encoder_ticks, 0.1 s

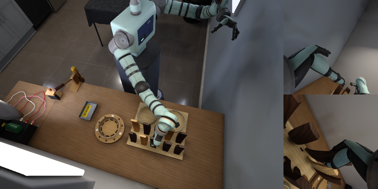R joints 54 29 30 56 14 -133 71, 494 -556 247, -42 5 -91, 33 -92 -20, 8, tips 13 25 104, 17 46 105, 3 46 105. L joints 73 38 -27 93 86 -52 94, 540 -20 603, -4 -98 -22, -99 7 -15, 81, tips 13 10 103, 18 -89 104, 3 -89 105. Torso joints 383. Base. Camera 581 -717 1115, -31 37 -88, 82 57 -5
2662,2380,2393,2686,2210,538,2851,8,13,25,104,17,46,105,3,46,105,2884,2476,1740,3104,3032,1452,3123,81,13,10,103,18,-89,104,3,-89,105,383,0,0,2048

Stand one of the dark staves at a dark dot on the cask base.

2619,2421,2393,2760,2272,553,2708,0,14,39,100,17,38,102,4,41,103,2884,2476,1739,3105,3031,1452,3125,81,13,10,103,18,-89,104,3,-89,105,383,0,0,2048
